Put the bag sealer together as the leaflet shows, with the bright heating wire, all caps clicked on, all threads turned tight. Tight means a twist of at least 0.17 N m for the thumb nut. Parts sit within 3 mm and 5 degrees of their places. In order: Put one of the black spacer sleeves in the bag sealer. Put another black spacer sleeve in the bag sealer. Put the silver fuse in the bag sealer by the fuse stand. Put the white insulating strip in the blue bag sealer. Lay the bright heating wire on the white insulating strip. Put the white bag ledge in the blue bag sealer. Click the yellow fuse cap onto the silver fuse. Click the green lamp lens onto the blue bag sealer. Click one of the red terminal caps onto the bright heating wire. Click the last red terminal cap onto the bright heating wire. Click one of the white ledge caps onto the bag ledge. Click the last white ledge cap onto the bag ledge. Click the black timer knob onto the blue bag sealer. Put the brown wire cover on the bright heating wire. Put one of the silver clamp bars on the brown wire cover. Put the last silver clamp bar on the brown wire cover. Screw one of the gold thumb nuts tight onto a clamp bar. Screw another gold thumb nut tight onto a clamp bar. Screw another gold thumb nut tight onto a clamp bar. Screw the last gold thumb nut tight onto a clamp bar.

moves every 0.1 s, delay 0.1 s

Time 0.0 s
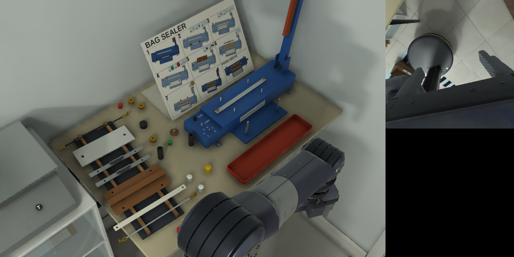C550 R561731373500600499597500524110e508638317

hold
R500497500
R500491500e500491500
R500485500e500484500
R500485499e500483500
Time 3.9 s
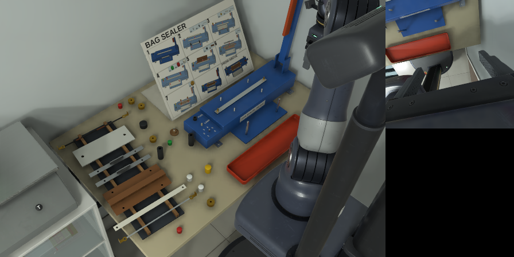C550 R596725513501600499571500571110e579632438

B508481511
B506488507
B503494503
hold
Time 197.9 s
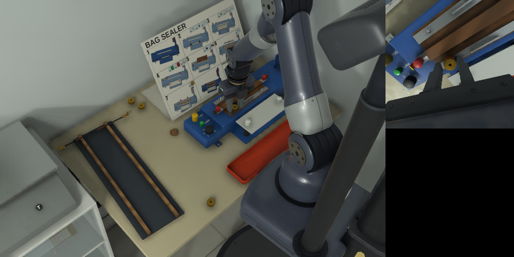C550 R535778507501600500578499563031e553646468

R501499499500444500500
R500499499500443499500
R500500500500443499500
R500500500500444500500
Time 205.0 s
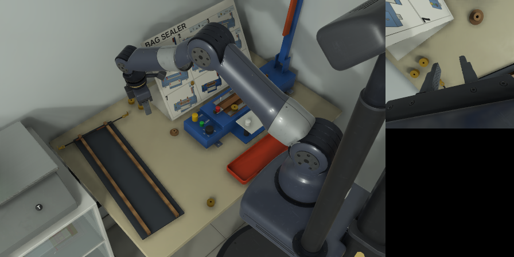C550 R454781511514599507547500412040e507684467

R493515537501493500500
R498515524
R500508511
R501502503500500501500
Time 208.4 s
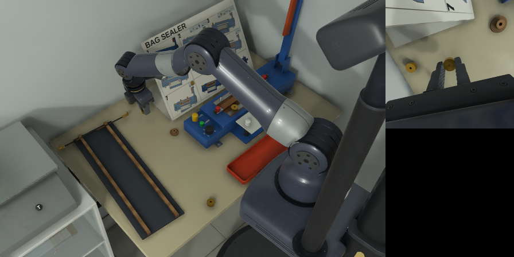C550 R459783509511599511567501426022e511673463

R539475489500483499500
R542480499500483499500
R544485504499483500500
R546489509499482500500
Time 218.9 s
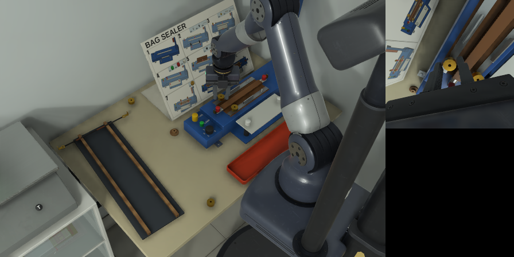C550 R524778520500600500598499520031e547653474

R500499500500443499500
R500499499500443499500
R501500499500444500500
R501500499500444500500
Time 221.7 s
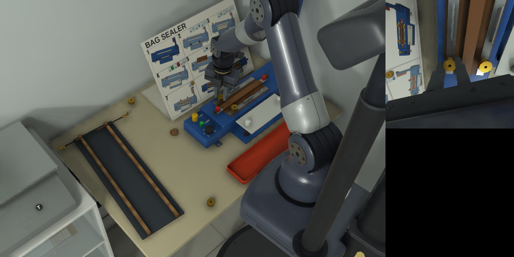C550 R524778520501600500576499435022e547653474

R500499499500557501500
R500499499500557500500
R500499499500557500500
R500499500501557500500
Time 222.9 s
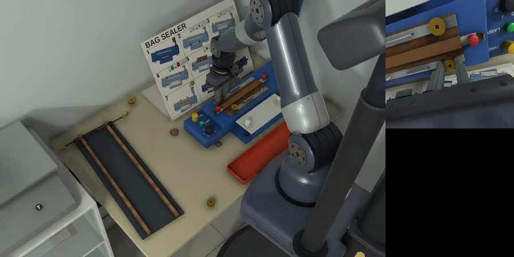C550 R524778520501600500426501433022e547653474

hold
R501499499
R501499499500496500500
R501500499500476500500
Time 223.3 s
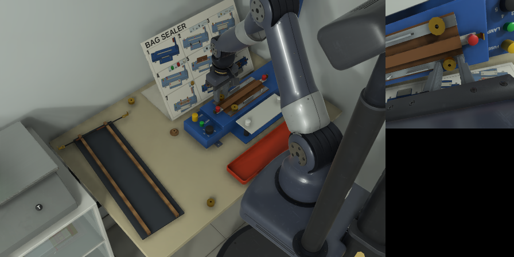C550 R523778520501600501428501431031e547652474

R501500500499454500500
R501499500499444500500
R500499500500444500500
R500500499500443500500
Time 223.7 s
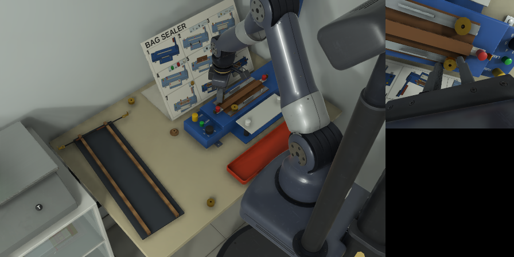C550 R523778520501600500496500400031e547653474

R501500499500444500500
R501499499500444500500
R501499500500443500500
R500499500500443500500
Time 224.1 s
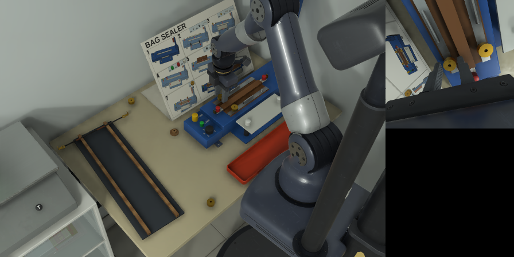C550 R524778520501600500572500431031e547653474

R500500500500443500500
R501500499500443500500
R501499499500444500500
R501499500500444500500
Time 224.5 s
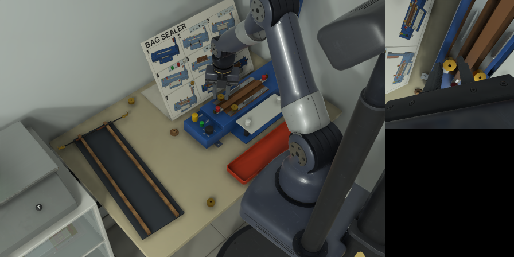C550 R524778520501600500600499509031e547652474

R500499500500443499500
R500500500500443499500
R500500499500443500500
R501499499500443500500
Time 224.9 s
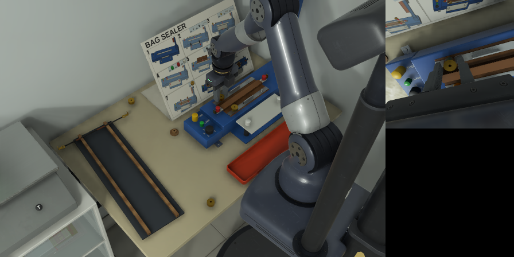C550 R523778520501600500558499581031e547653474

R501499499500444500500
R501500500500443500500
R501500500500443500500
R500499500500442500500
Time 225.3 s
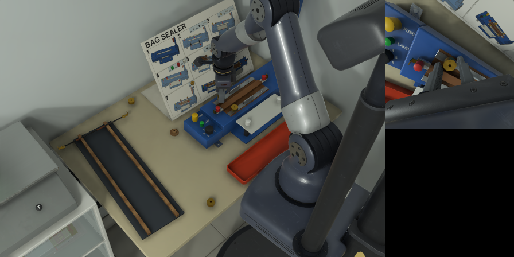C550 R524778520500600500477500597031e547653474

R500499499500447499486
R501499499500467500500
R501500500500489500500
hold
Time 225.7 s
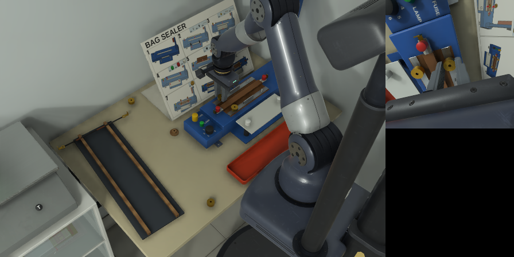C550 R523778520501600500432500574023e547653474

R501500500500504500500
R501500500500524500500
R501500500500545500500
R501500500500555500500
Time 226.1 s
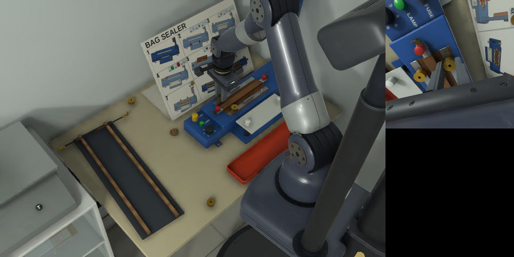C550 R523778520501600500462500592022e547653474

R501499500500557500500
R501499500500557500500
R501499499500556500500
R501499499500556500500
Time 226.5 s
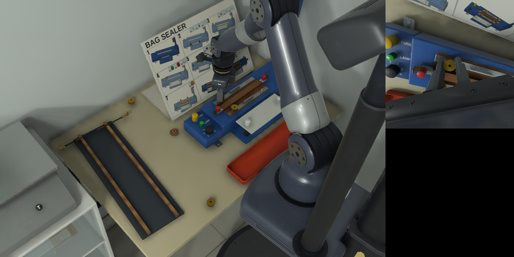C550 R523778520501600500544500590022e547653474

R501499499500557500500
R501499499500557500500
R501499499500556500500
R501499499501557500500
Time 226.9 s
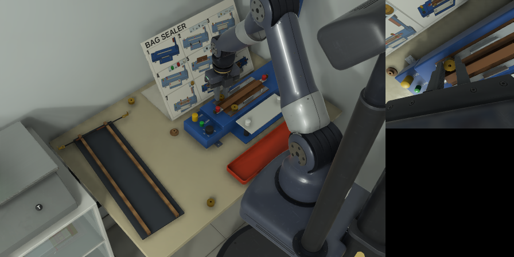C550 R523778520501600500597499525022e547653474

R501499499501557500500
R501499499500558500500
R500499499500556500500
R500499499500556500500
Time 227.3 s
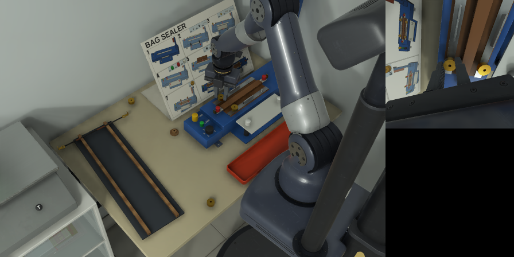C550 R524778520501600500582499443022e547653474

R500499499500556501500
R500499499500557501500
R500499499500557501500
R500499499500557500500
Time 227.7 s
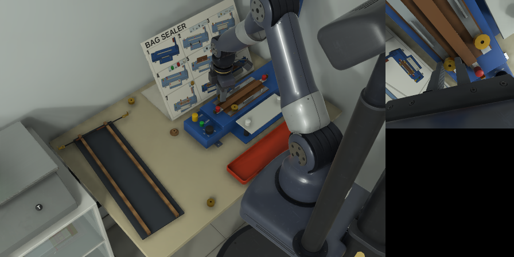C550 R524778520501600500511500401022e547653474

R500499500500557500500
R500499500501557500500
R500499500501553500500
R500499500501533500500
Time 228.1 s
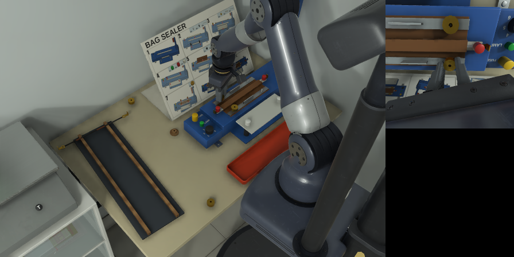C550 R524778520501600500434501425022e547653474

hold
hold
R500499500500500500500
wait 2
R500499500500500501510
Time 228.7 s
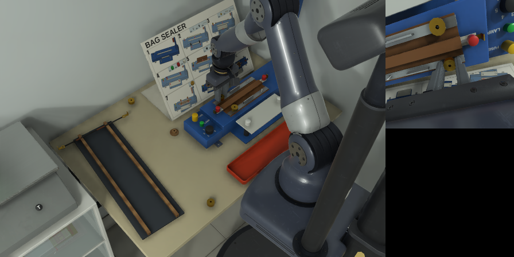C550 R524778520501600500426501432022e547653474

R500499500500500501509
hold
hold
R501500499500496500500
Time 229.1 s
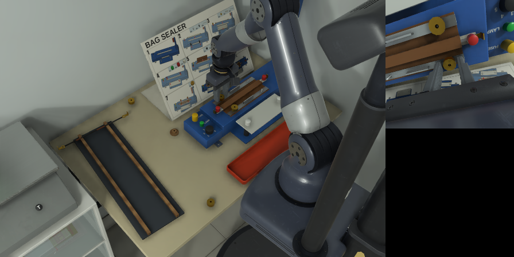C550 R523778520500600500426500432031e547653474

R501500499500476500500
R501499499500455500500
R501499500500445500500
R500499500501444500500
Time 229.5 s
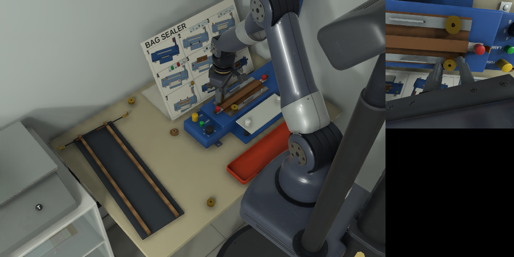C550 R524778520501600500474500403031e547653474

R500500500501444500500
R501500499500443500500
R501499499500443500500
R501499500500443500500
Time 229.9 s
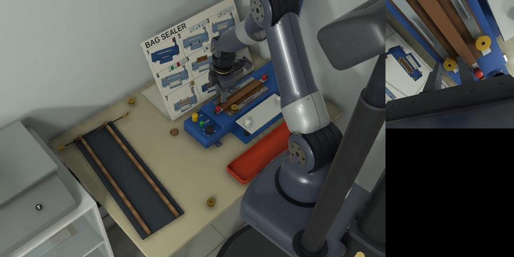C550 R524778520500600500556500417031e548652474

R500499500500444499500
R500500500500444499500
R500500499500443500500
R501500499500443500500
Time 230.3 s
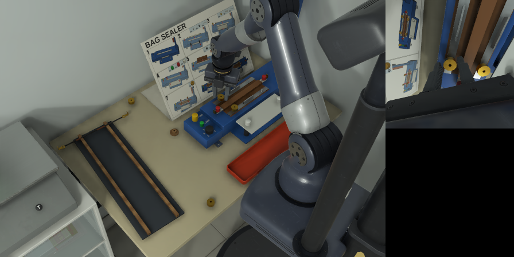C550 R523778520501600500599499488031e547653474

R501499500500444500500
R501499500500443500500
R501499500500443500500
R500499499500443500500
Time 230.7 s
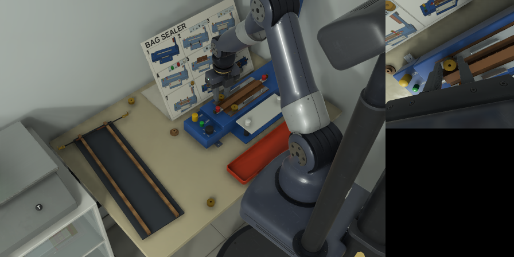C550 R524778520500600500574499567031e548652474

R500499499500444499500
R501500499500443499500
R501500500500444500500
R501500500500443500500
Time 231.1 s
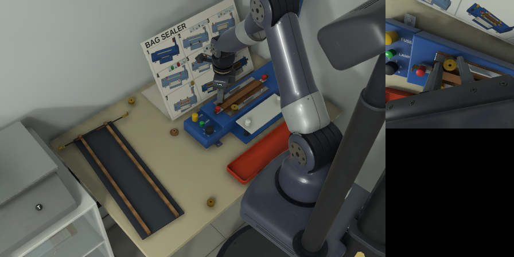C550 R524778520501600500498500600031e547653474

R500499500500444500500
R500499499500447500486
R501499499500467500500
hold
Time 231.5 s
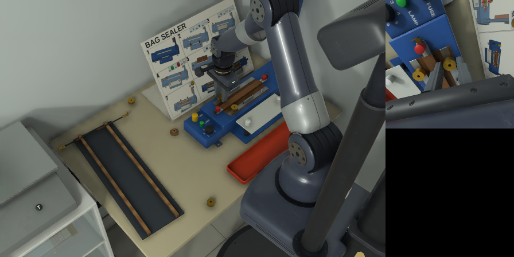C550 R523778520501600500433500575023e547653474

hold
R501500500500504500500
R501500500500524500500
R501500500500546500500
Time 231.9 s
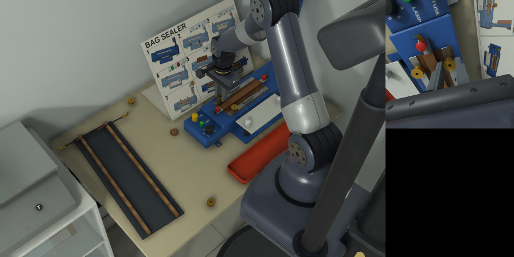C550 R523778520501600500444500583022e547653474

R501500500500555500500
R501500500500557500500
R501500500500558500500
R501500499500557500500
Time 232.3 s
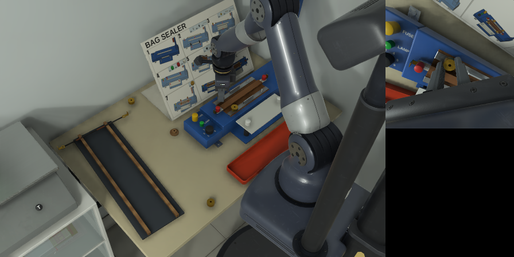C550 R523778520501600500525500597022e547653474

R501500499500557500500
R501500499500557500500
R501499499500558500500
R501499499500557500500
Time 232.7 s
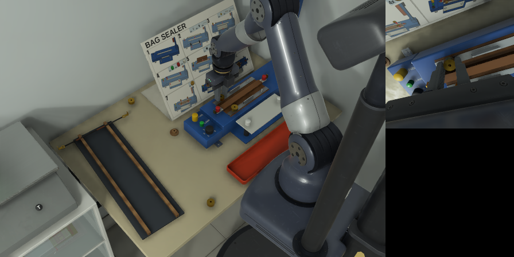C550 R524778520501600500590499544022e547653474

R501499499501558500500
R501499499501558500500
R501499499500556500500
R501499499500557500500
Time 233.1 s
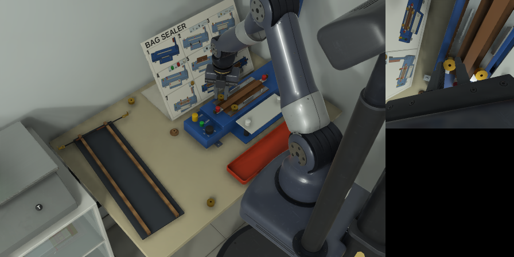C550 R524778520501600500592499461022e547653474

R500499499500558501500
R500499499500557501500
R500499500500557500500
R500499500500558500500
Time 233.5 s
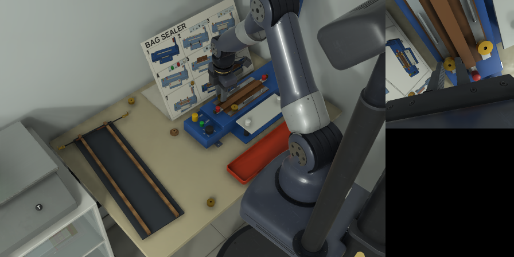C550 R524778520501600500529500404022e547653474

R500499500501557500500
R500499500501552500500
R500499500500534501500
R501499499500513501500
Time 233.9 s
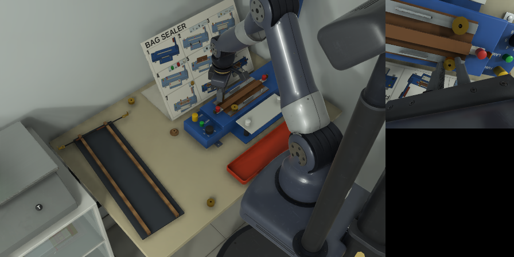C550 R523778520501600500461500408023e547653474

hold
R501499499
R501499499500505500500
R501499499500523500500
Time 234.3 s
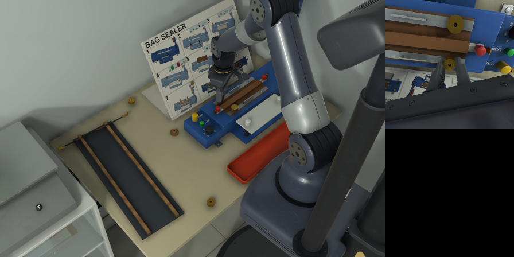C550 R523778520500600500457500410023e547653474

R501499499500538500500
R501499499500529500500
hold
R500499500500502500493
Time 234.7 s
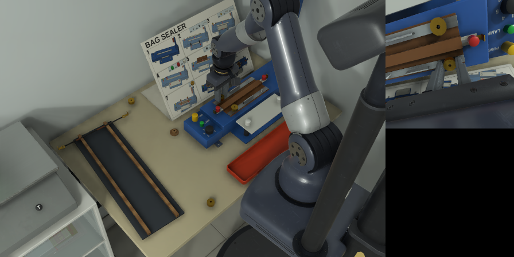C550 R524778520501600500427501432024e548652474

hold
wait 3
R500499500500500500510
R500499500500500500507
hold
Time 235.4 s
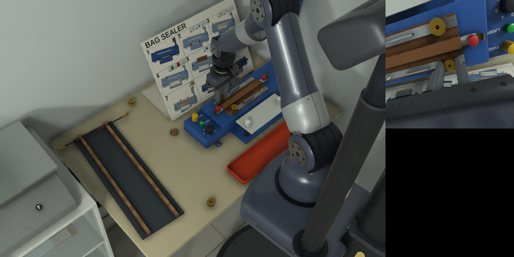C550 R523778520501600500426501432032e547653474

hold
R500493499
R497480498500499500500
R486475494500494500500
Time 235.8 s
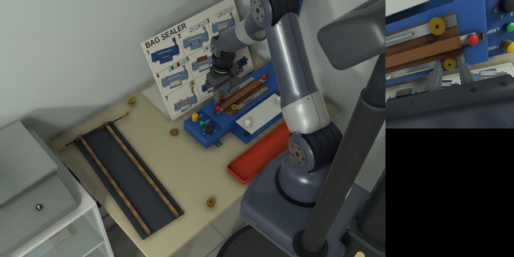C550 R523776520501600500427501432031e548651472

R469480487499487499500
R458490482498478497500
R455500481498469496500
R457507482498464496509
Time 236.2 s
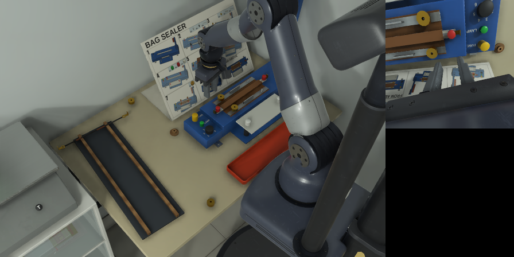C550 R509769514504600499446501416031e540651467

R457509483498462496500
R459510484499462496500
R458510484499462495500
R459509486500463495500
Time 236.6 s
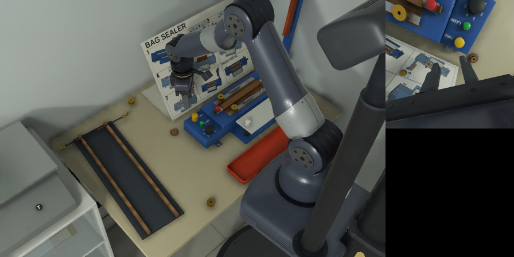C550 R490773507512599501501501400040e527658464

R458508487501462496500
R457508489502462496500
R456507493503462496500
R457507503503462497500
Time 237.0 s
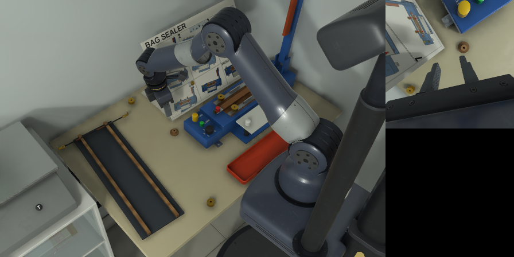C550 R471777503516598511555500417040e514667459

R461507518503462497500
R466507531504463498500
R469508539504463499500
R471508543504466499500
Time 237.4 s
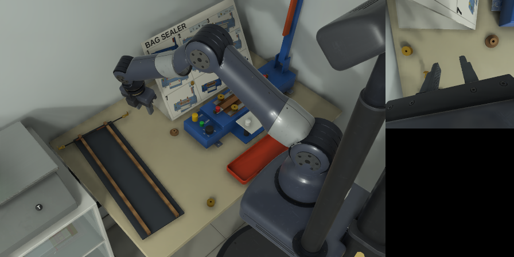C550 R454781512511597524592499460040e507679462

R473509545504474500500
R478511539503484501500
R485513529501492501500
R493509516
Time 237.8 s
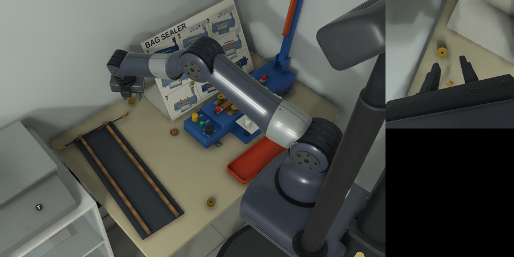C550 R443786529503595530600499493040e504695469

R498504506
hold
R501499500
hold
